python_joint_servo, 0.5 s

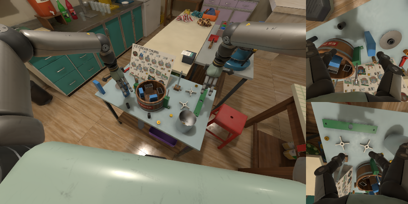R joints 110 26 -129 70 -67 27 -36, 655 -269 244, 1 0 -100, -98 19 -1, 60, tips 0 -40 145, 23 101 131, 0 38 146, -23 101 131. L joints 106 42 -124 84 -61 16 -3, 609 305 188, 5 -9 -99, 72 70 -3, 103, tips 0 61 145, 23 -101 131, 0 -60 147, -23 -101 130. Torso joints 761. Base. Camera 127 11 736, 55 8 -83, 14 -99 0
right.servo_j([1.924, 0.448, -2.256, 1.213, -1.170, 0.471, -0.630])
right.gripper.move(0.060)
right.move_thumb(0.000, -0.040, 0.145)
right.move_index(0.023, 0.101, 0.131)
right.move_middle(0.000, 0.038, 0.146)
right.move_ring(-0.023, 0.101, 0.131)
left.servo_j([1.845, 0.725, -2.171, 1.462, -1.072, 0.278, -0.045])
left.gripper.move(0.103)
left.move_thumb(0.000, 0.061, 0.145)
left.move_index(0.023, -0.101, 0.131)
left.move_middle(0.000, -0.060, 0.147)
left.move_ring(-0.023, -0.101, 0.130)
torso.move(0.761)
base.move(0.000, 0.000, 0.000)

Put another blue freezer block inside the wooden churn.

right.servo_j([1.925, 0.447, -2.256, 1.212, -1.171, 0.473, -0.631])
right.move_thumb(0.000, -0.041, 0.145)
right.move_index(0.023, 0.103, 0.128)
right.move_middle(0.000, 0.039, 0.146)
right.move_ring(-0.023, 0.103, 0.128)
left.servo_j([1.804, 0.864, -2.143, 1.251, -1.087, 0.314, -0.158])
left.gripper.move(0.104)
left.move_thumb(0.000, 0.062, 0.145)
left.move_index(0.023, -0.103, 0.129)
left.move_middle(0.000, -0.059, 0.147)
left.move_ring(-0.023, -0.103, 0.129)
